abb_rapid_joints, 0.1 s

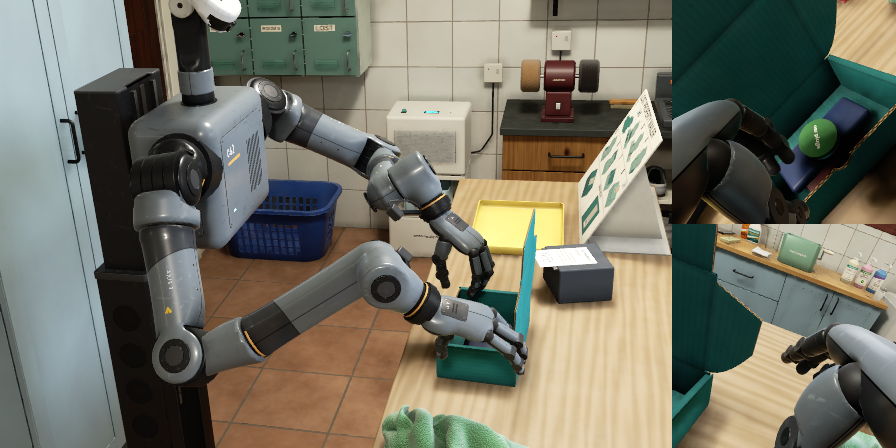R joints 10 34 0 115 38 -69 28, 603 -282 962, 18 33 -93, 98 -6 17, 96, tips 17 -16 120, 29 106 124, 6 107 125, -18 108 121. L joints 49 35 -59 115 31 -84 62, 538 -23 943, -3 0 -100, -96 28 3, 36, tips 17 -20 124, 26 -73 125, 6 -72 125, -15 -71 121. Torso joints 658. Base. Camera 703 -1454 1688, -24 89 -39, 97 24 -5
T_ROB_R: MoveAbsJ [9.6,33.8,-0.3,115.4,38.0,-69.2,27.8], vmax, fine, tool0;
T_ROB_R: g_MoveTo 96.0;
T_ROB_R: Set_thumb [17.2,-16.3,119.8];
T_ROB_R: Set_index [29.0,105.8,123.6];
T_ROB_R: Set_middle [5.6,107.1,124.6];
T_ROB_R: Set_ring [-18.0,107.6,121.2];
T_ROB_L: MoveAbsJ [49.3,34.9,-59.0,114.8,30.5,-83.6,62.2], vmax, fine, tool0;
T_ROB_L: g_MoveTo 35.6;
T_ROB_L: Set_thumb [17.0,-20.3,123.6];
T_ROB_L: Set_index [25.9,-72.6,124.5];
T_ROB_L: Set_middle [5.6,-72.1,124.6];
T_ROB_L: Set_ring [-14.7,-71.1,121.2];
Set_torso [657.9];
Set_base [0.0,0.0,0.0];

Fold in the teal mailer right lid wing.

T_ROB_R: MoveAbsJ [9.7,33.8,-0.3,115.3,37.9,-69.2,27.9], vmax, fine, tool0;
T_ROB_R: Set_thumb [17.2,-12.4,120.8];
T_ROB_R: Set_index [29.0,102.8,124.5];
T_ROB_R: Set_middle [5.6,106.7,125.1];
T_ROB_R: Set_ring [-17.5,107.3,121.4];
T_ROB_L: MoveAbsJ [49.4,34.9,-59.8,115.8,29.3,-87.6,67.7], vmax, fine, tool0;
T_ROB_L: g_MoveTo 32.1;
T_ROB_L: Set_thumb [17.0,-21.3,123.6];
T_ROB_L: Set_index [25.9,-71.1,124.5];
T_ROB_L: Set_middle [5.6,-71.6,124.6];
T_ROB_L: Set_ring [-15.0,-70.8,121.2];
Set_torso [657.0];
